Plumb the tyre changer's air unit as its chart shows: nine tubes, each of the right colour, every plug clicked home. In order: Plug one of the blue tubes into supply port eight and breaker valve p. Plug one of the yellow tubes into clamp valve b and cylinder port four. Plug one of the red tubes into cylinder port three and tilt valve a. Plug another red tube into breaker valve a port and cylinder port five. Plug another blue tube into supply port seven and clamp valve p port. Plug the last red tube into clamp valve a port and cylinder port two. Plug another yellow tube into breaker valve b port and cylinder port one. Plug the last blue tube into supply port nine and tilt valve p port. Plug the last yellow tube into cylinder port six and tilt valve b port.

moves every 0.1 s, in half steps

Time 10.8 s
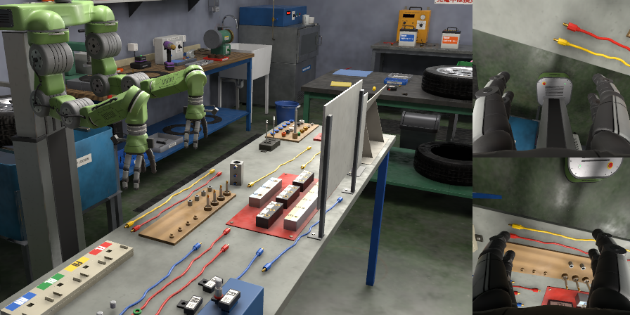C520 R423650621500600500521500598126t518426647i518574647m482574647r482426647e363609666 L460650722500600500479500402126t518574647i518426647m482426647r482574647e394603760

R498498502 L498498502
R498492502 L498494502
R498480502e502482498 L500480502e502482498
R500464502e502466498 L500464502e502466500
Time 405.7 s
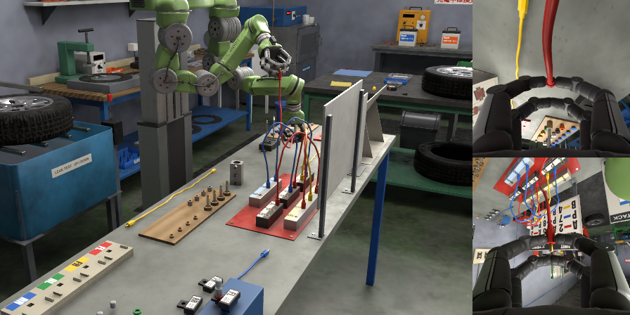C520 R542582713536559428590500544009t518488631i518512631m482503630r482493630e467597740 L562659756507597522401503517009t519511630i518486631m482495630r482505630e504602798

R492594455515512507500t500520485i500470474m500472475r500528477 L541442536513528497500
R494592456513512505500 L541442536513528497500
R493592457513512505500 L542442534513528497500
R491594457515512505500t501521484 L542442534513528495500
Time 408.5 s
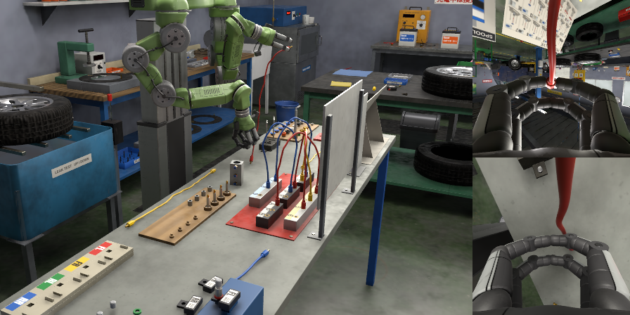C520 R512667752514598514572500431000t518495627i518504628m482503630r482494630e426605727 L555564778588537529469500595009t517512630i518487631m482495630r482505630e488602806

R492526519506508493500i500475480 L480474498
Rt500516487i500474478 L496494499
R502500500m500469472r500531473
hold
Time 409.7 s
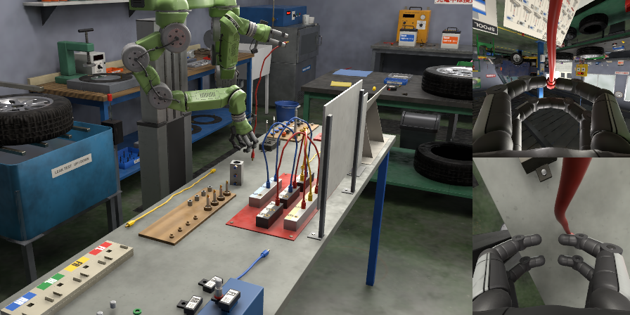C520 R510672756519597517568499427028t519477631i518521630m482521630r482479630e424606726 L551559778591531528471500596009t517512630i518487631m482495630r482505630e487601806

Rt500499500i500503501m500503501r500497501
hold
Rt500501500i500499500m500499500r500501500
Rt500502500
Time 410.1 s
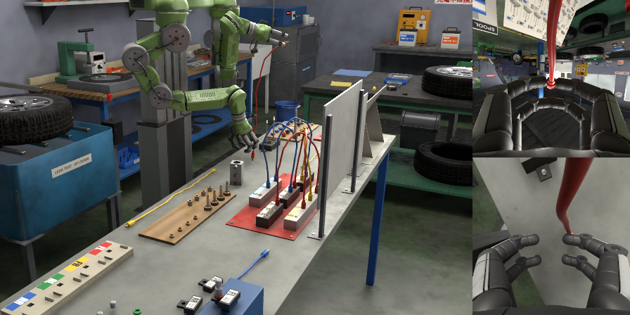C520 R510672756519597517568499427032t519476631i518524631m482524631r482476631e424606726 L551559778591531528471500596009t517512630i518487631m482495630r482505630e487601806

R491498494m500499500r500501500
R479496483i500499500m500499500r500501500
R462488467i500499500m500499500r500501500 L498498502
R449476454m500499500r500501500
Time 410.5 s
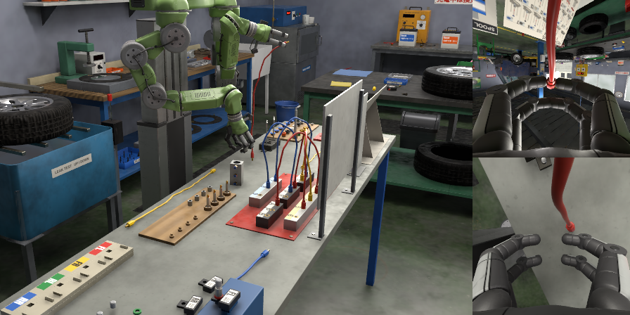C520 R506671753519597517568500427029t519478631i518523631m482523631r482477631e419606725 L551559778591531528471500596009t517512630i518487631m482495630r482505630e487601806

R443462450t500501500i500499500m500499500r500501500
R447446453m500499500r500501500 L498500502
R457444462
R467454472
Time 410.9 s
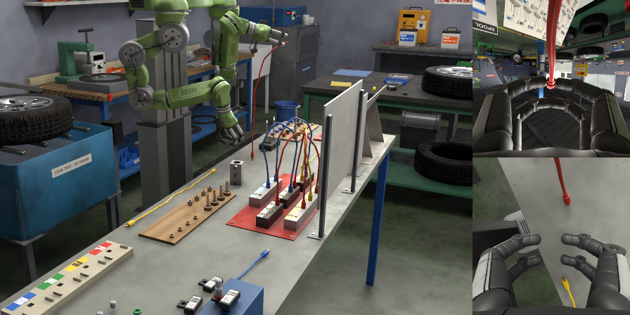C520 R494660742520596517568499427028t519479631i518522631m482522631r482478630e406609728 L551559778591530527471500596009t517512630i518487631m482495630r482505630e487601806

R481472483
R494488492 Lt502482488i500530473
hold
hold
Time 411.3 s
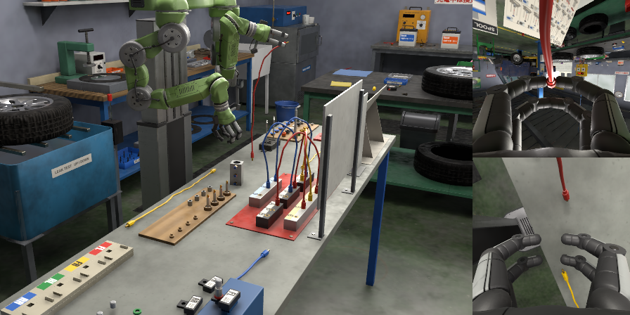C520 R493657740519597517568499427028t519479631i518522631m482522631r482478630e405609730 L551559778591531528471500596009t520512630i518487630m482495630r482505630e487601806

hold
hold
hold
R502500502
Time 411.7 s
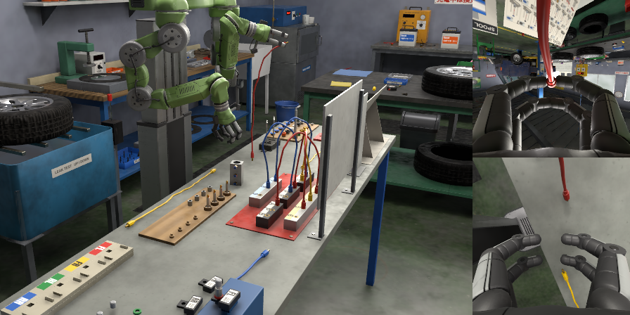C520 R493657740519597517568499427028t519479631i518522631m482522631r482478630e405609730 L551559778591530528471500596009t520512630i518487630m482495630r482505630e487601806

hold
R502500500
hold
hold
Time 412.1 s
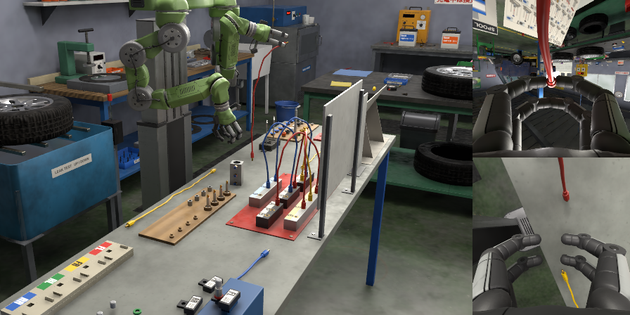C520 R493657740519597517568499427028t519479631i518522631m482522631r482478630e405609730 L551559778591531528471500596009t520512630i518487630m482495630r482505630e487601806

hold
R509506498500492500500
R517512496500484498500
R528518492498476498500
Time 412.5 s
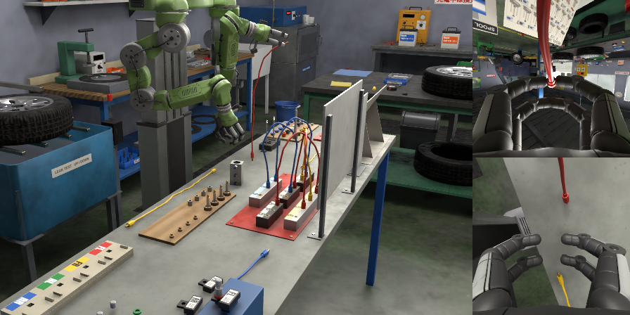C520 R495659740519596519573499432028t519479631i518522631m482522631r482478630e407611731 L551559778591530528471500596009t520512630i518487630m482495630r482505630e487601806

R535522489498468498500
R539526488498464498500
R541526489501464496500
R541526491501466496500
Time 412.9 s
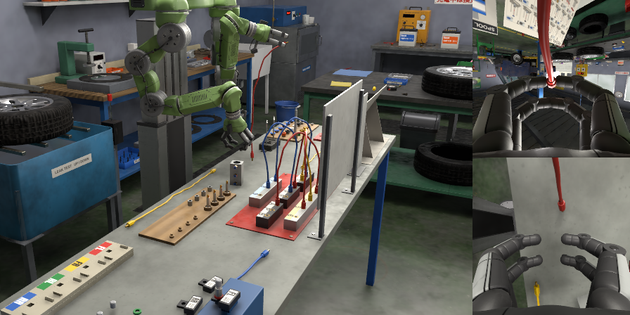C520 R504665737515596523588497453028t519479631i518522631m482522631r482478630e418616733 L551559778591531527471500596009t520512630i518487630m482495630r482505630e487601806

R539526490499466496500 Lt498482489i501529475
R539526490499464496500
R539528490501464496500 Li501529475
R539532499500466498500 Li501530475
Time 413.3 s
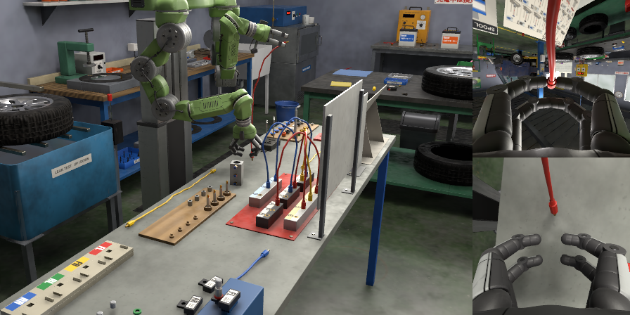C520 R512671735511596526597495478028t519479631i518522631m482522631r482478630e429620732 L551559778591531527471500596009t518512631i518487630m482495630r482505630e487601806

R536536512500470498500 Lt500482488i501530475
R524538538498482498500 Li501530474
R511536560 Li501530474
R503522552 Li501530474
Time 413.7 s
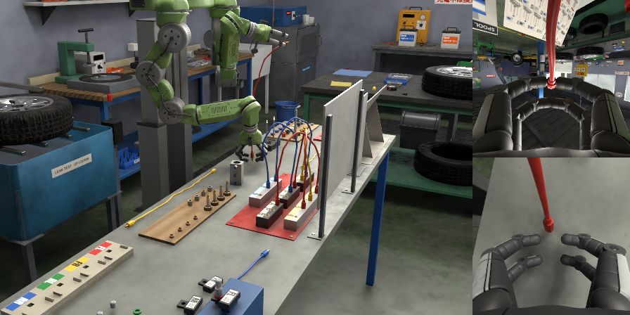C520 R517679744508596527599495490028t519479631i518522631m482522631r482478630e435622730 L551559778591531528471500596009t518512631i518487630m482495630r482505630e487601806

R499506533 Li501530474
R499498514 Li501530474
Li501530474
Re498526502 Li501530474
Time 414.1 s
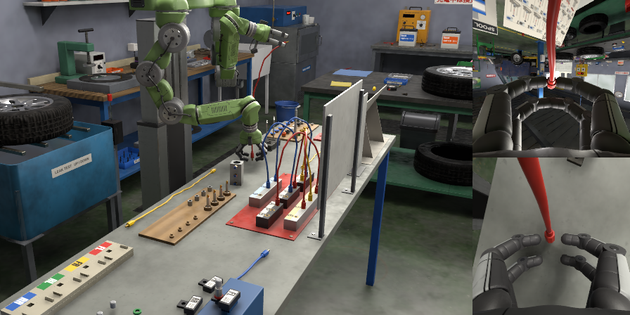C520 R517679747509596527599494489028t519479631i518522631m482522631r482478630e435623730 L551559778591531528471500596009t518512631i518487630m482495630r482505630e487601806

Li501530474
R498500502 Li501530474
Li501530474
Lt500481487i501530474
R499500506 Li501530474
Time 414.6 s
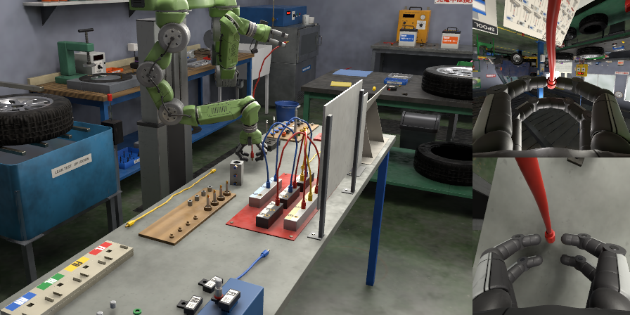C520 R517679747509596527599494489028t519479631i518522631m482522631r482478630e435623730 L551559778591531528471500596009t518512631i518487630m482495630r482505630e487601806

R498502508 Li501530474
hold
R500500502
hold
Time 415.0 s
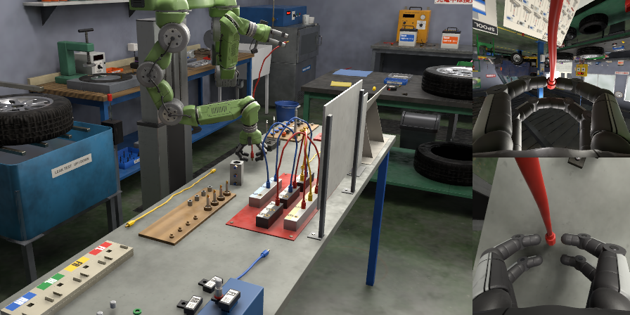C520 R517679748509596527599494489028t519479631i518522631m482522631r482478630e435623730 L551559778591531528471500596009t517512631i518487630m482495630r482505630e487601806

hold
Rt500504500i500495500m500495500r500504500
Rr500505500
Rt500504500i500495500m500495500
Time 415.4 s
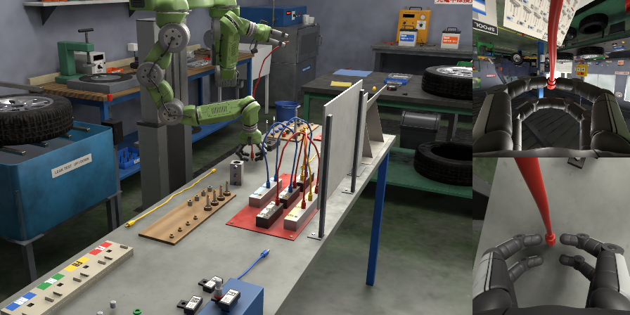C520 R517679748509596527599494489022t519481631i518519631m482519631r482481630e435623730 L551559778591531528471500596009t517512631i518487630m482495630r482505630e487601806

Rt500503500i500495500m500495500r500505500
Ri500495500m500495500r500505500
Rt500503500i500495500m500495500r500505500
Rt500503500i500495500m500495500r500505500
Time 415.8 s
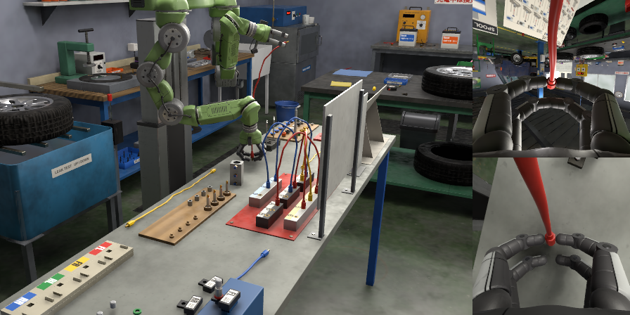C520 R517679748509596527599494489014t519484631i518514631m482513631r482486630e435623730 L551559778591531528471500596009t517512631i518487630m482495630r482505630e487601806

Rt500501500i500498500m500495500r500505500
Rt500499499i500500499m500495500r500505500
Ri500500499m500495500r500505500
Rm500495500r500505500
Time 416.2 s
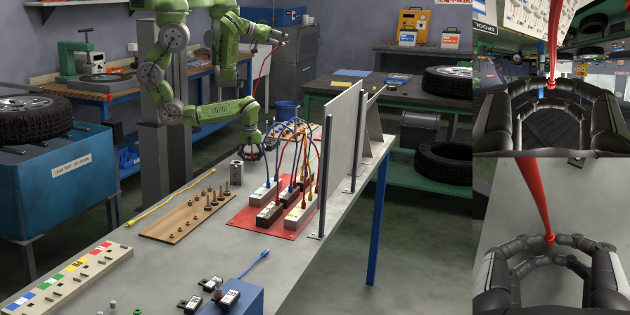C520 R517679748509596527599494489014t519484631i518513631m482508631r482492631e435623730 L551559778591531528471500596009t517512631i518487630m482495630r482505630e487601806

Rt500503499i500496498m500497498r500503498
Rt500511494i500484491m500487490r500513490
Rt500518489i500475482m500478480r500522481
Rt500520486i500473478m500475477r500525478
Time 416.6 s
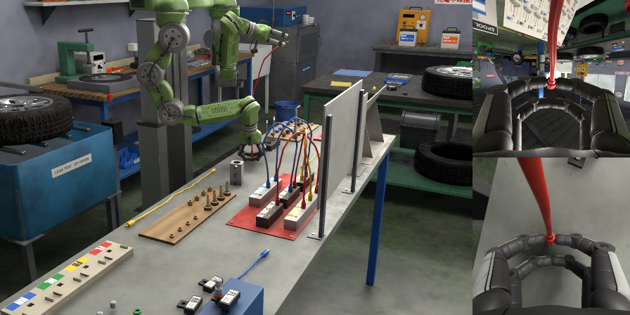C520 R517679748509596527599494489010t519486630i518511630m482505629r482495628e435624730 L551559778591531528471500596009t517512631i518487630m482495630r482505630e487601806

Rt499519488i500473479m500476480r500524481
Rt499520487i500472478m500475479r500525480
Rm500475480
Ri500471477
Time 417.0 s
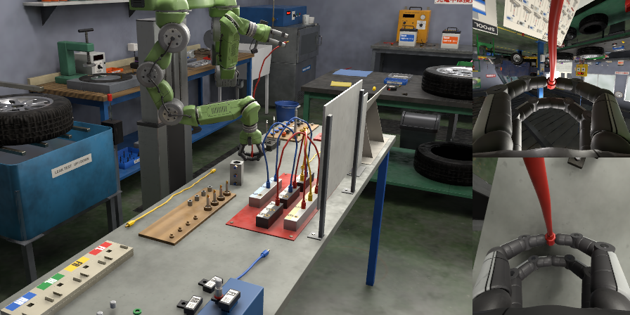C520 R517679748509596527599494489009t518487630i518512631m482505629r482495628e435623730 L551559778591531527471500596009t517512631i518487630m482495630r482505630e487601806

hold
hold
R498496500 L502500500
R500482500 L516510493499496506500
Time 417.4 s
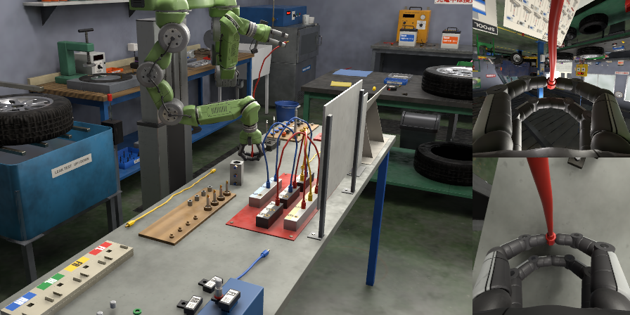C520 R517679748509596527599494489009t519487630i518512631m482505629r482495629e435623730 L551559778591531527471500596009t517512631i518487630m482495630r482505630e487601806

R503462497 L534524485495492511500
R512442484500504500500 L557540474494488519500
R521430472500508500500 L575552466490484525500
R529430463500510502500 L584556463488482526500
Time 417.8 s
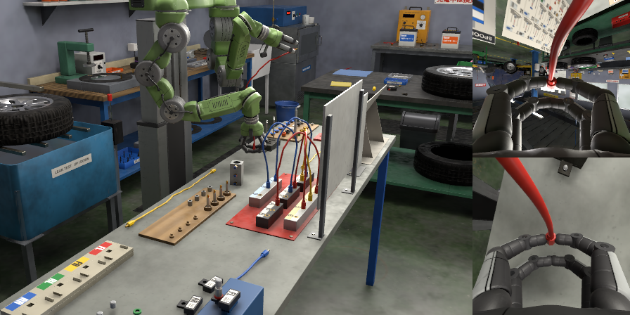C520 R520668745510596526599493486009t519487630i518512631m482505629r482495629e437621730 L562567773584543534462500593009t517512631i518487630m482495630r482505630e493599798

R534434456500512502500 L584558463488482526500
R538438451498514502500 L584558463486484528500
R540440450498514502500 L584558465484484527500
R540442450498514502500 L581558467484484525500t501481487i500530475
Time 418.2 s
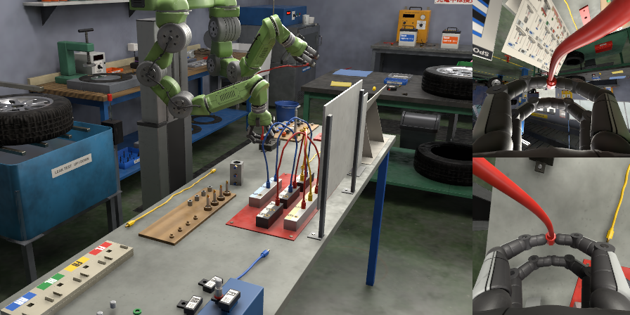C520 R528655734511596525597495477009t519487631i518512631m482505629r482495629e447615729 L581581765568561540449500586009t517512631i518487630m482495630r482505630e505592789

R540442450498516502500 L580558465483484523500
R538444449498516502500 L572558461481482522500
R538444447498514502500e555478482 L564558459478480524500
R540444448498514500500 L548558458479478522500
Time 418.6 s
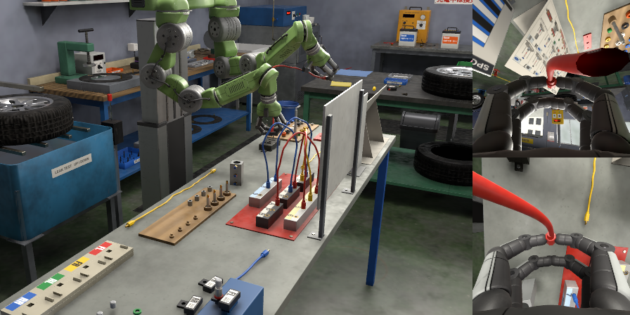C520 R537643723513597522594495466009t519487631i518512631m482505629r482495629e458609726 L596594757549577540437500578009t518512631i518487630m482495630r482505630e519582782

R540444448498514500500 L530556458479478520500
R538442449498516502500 L512552457477476519500
R538442449498516502500 L499546457478474518500
R538442449498514502500 L489546457478474516500
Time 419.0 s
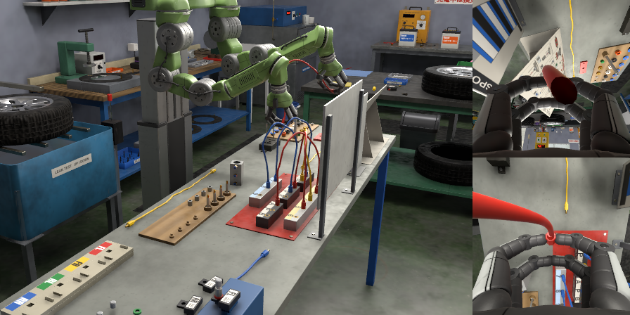C520 R545632713514597520590496457009t519487631i518512631m482505629r482495629e469600721 L600604749532587537425500566009t518512631i518487630m482495630r482505630e528573777

R538442449498514500500 L481546457478474516500e522488484
R538442449498516500500e526476483 L473544455476472515500e517498487
R540444450498516500500e526486483 L467542454477472513500e510506490
R540444448497514503500e531484482 L461542454477472511500e504514493
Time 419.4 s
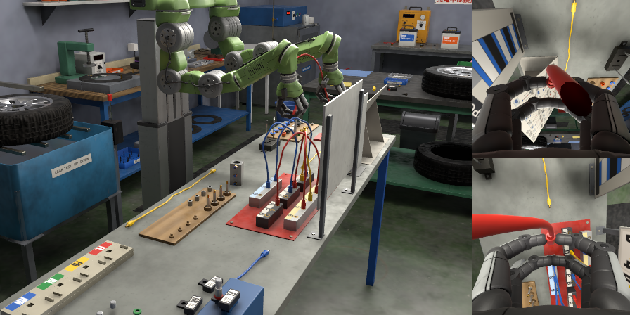C520 R554619700516597518584495446009t519487631i518512631m482505629r482495629e479592715 L595616738514596526412500547009t518512631i518487630m482495630r482505630e531572774

R539442445499516504500e546418469 L461540454475470509500
R534446440499518504500 L461540456475470509500
R527452432496520501500 L461542456475472509500e493524503
R518466428495524503500 L459546456476472507500
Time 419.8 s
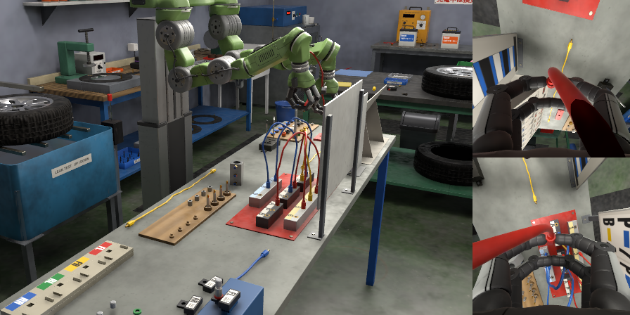C520 R562609687515598515577498436009t519487631i518512631m482505629r482495629e488577708 L587625727503599511404500527009t518512631i518487630m482495630r482505630e530575774

R513472423495528503500 L459540454474470505500
R502482418495530503500 L459540452474472505500
R494492419495530505500 L461542454475472503500
R485502419494530507500 L461542454475470501500
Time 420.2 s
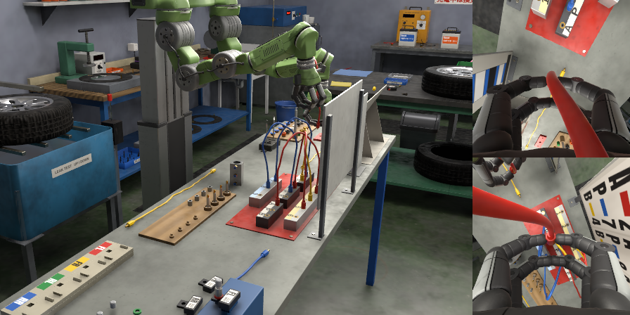C520 R564605669514599510562499421009t519487631i518512631m482505629r482495629e492570700 L579635716500600493400500506009t518512631i518487630m482495630r482505630e525583776

R481508422494530507500 L459542454475470501500
R478512423495530505500 L461542452474472498500
R476512423495530505500 L463542453474472496500
R476514423494530507500 L465544453474472496500
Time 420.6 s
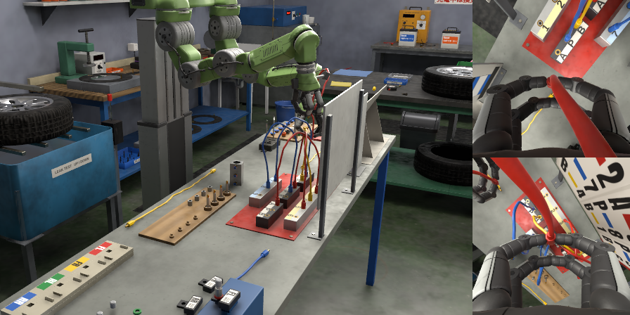C520 R560607652510599505543500410009t519487631i518512631m482505629r482495629e493568692 L571644705504597476401500484009t518512631i518487630m482495630r482505630e518592779

R478514423496530507500 L468548452475470494500
R478514425496530507500e512494456 L478560452477470493500
R479514428496528507500 L490568455481470492500
R482512441497524505500 L500562465489474495500
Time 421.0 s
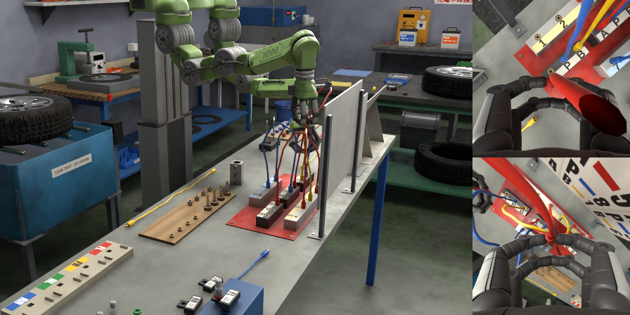C520 R555610635504600502523501403009t519487631i518512631m482505629r482495629e495566683 L566657694515592463407500462009t518512631i518487630m482495630r482505630e512603780

R489504457497518503500 L505546477495480497500
R492504482 L502530492497490497500
L500508502498496498500
R497498505498500500500
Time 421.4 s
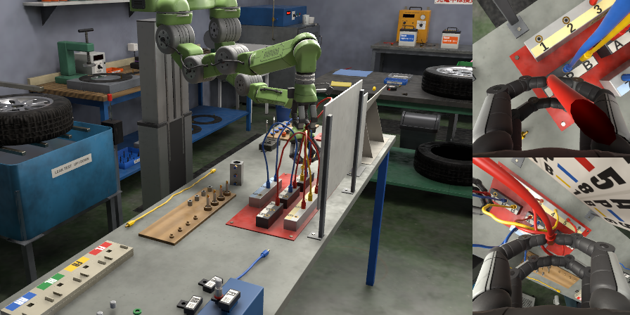C520 R554611628503600501515501401009t519487631i518512631m482505629r482495629e496563680 L567664690519591463411500454009t518512631i518487630m482495630r482505630e512604778

hold
hold
hold
hold
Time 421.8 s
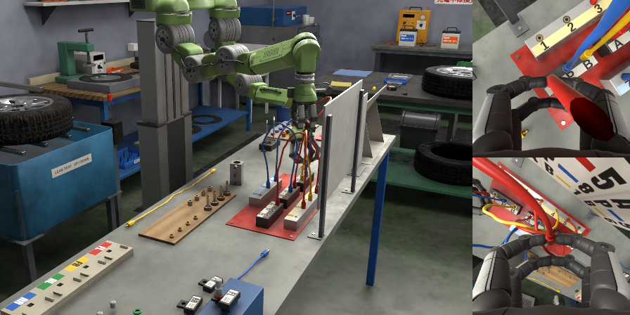C520 R554611629503600501515500401009t519487631i518512631m482505629r482495629e496564680 L567663691520591463411500453009t518512631i518487630m482495630r482505630e512604778

hold
R496498507 L501498504
hold
hold
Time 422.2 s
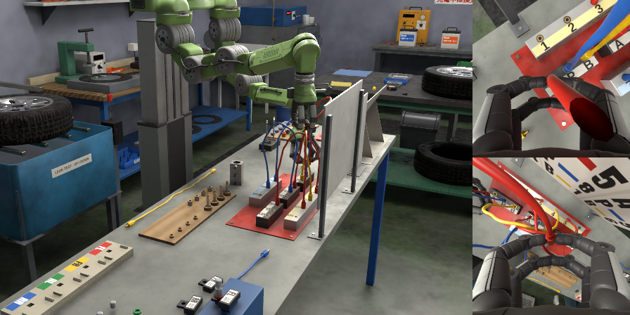C520 R554611629502600501515500401009t519487631i518512631m482505629r482495629e496564680 L568663691520591463411500453009t518512631i518487630m482495630r482505630e512604778

hold
hold
L502504498
L506508493
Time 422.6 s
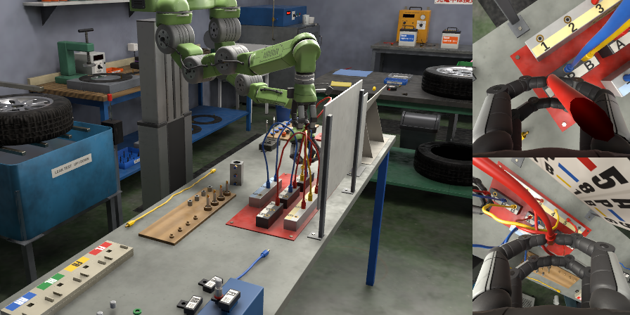C520 R554611629503600501515500401009t519487631i518512631m482505629r482495629e496564680 L568664690520591463411500454009t518512631i518487630m482495630r482505630e512604778

L508512494498500500500
L505514495
L502514500
L497512503t500481486i500529476
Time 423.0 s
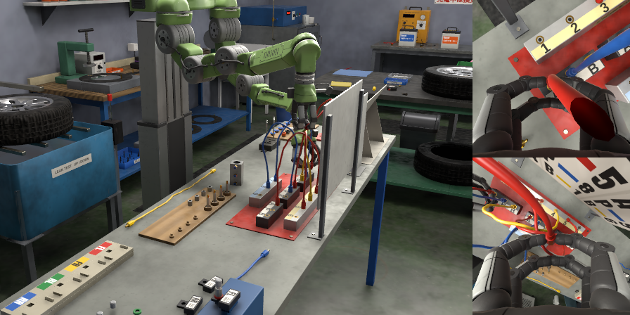C520 R554611629503600501515500401009t519487631i518512631m482505629r482495629e496564680 L569668689520591462411500454009t518512631i518487630m482495630r482505630e513604776

L496512507
L497508505
L497504503
hold
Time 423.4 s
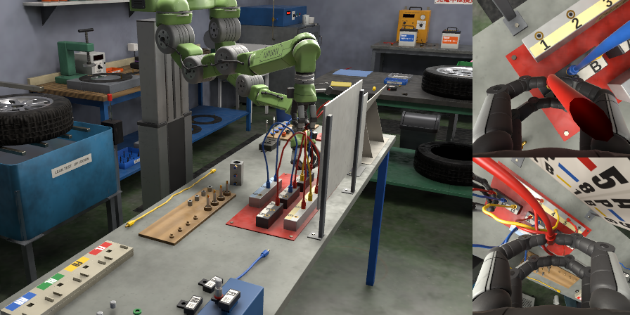C520 R554611629503600501515500401009t519487631i518512631m482505629r482495629e496564680 L569669689520590462411500453009t518512631i518487630m482495630r482505630e513605777

hold
hold
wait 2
L497498503
hold
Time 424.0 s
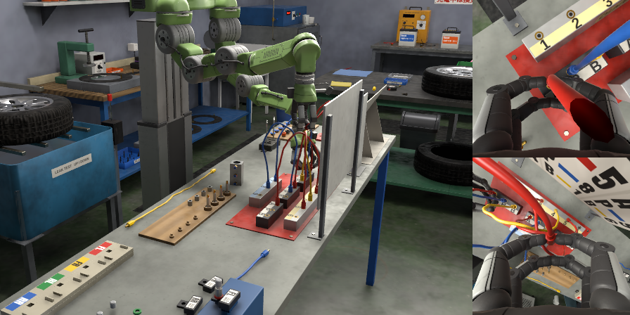C520 R554611629503600501515500401009t519487631i518512631m482505629r482495629e496564680 L569669689520591462411500453009t518512631i518487630m482495630r482505630e513605777

hold
L497504505
L497506505502500500500
L494506509509500504500
